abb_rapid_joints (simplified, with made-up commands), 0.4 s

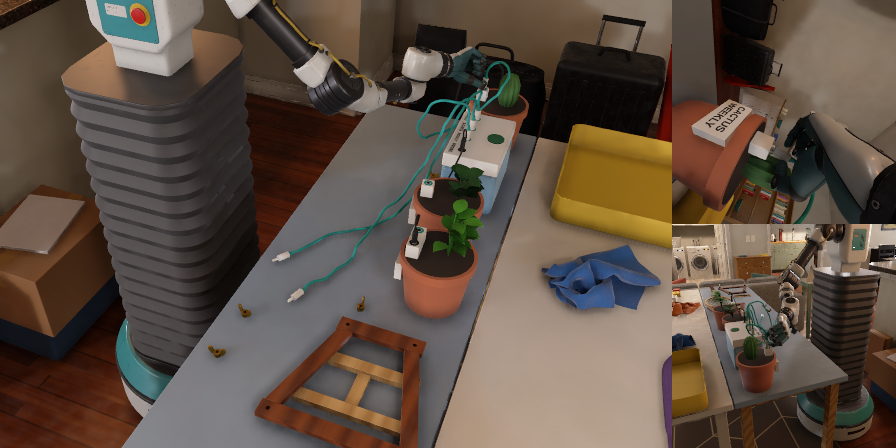R joints 0 42 66 -43 -24 18, 445 -657 977, 15 -93 -34, 99 16 0, 11, tips 17 28 106, 17 66 107, 6 43 74, -10 41 66, -22 39 60. Torso joints 451. Base. Camera -1250 -876 1844, 73 27 -63, 37 -93 2
MoveAbsJ [0.4,42.2,65.7,-43.4,-23.8,18.3], v10, fine, tool0;
g_MoveTo 11.4;
Set_thumb [17.0,28.3,105.9];
Set_index [17.4,65.9,107.5];
Set_middle [5.8,43.5,74.3];
Set_ring [-10.3,40.6,65.9];
Set_little [-21.8,38.7,59.6];
Set_torso [450.9];
Set_base [0.0,0.0,0.0];

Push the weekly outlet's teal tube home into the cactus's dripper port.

MoveAbsJ [0.7,42.2,65.1,-43.5,-23.5,18.4], v10, fine, tool0;
g_MoveTo 15.4;
Set_thumb [17.0,25.3,105.9];
Set_index [17.4,67.9,107.5];
Set_middle [5.6,43.7,74.5];
Set_ring [-10.4,40.1,65.3];
Set_little [-21.5,38.7,59.7];
Set_base [-0.2,0.2,0.0];
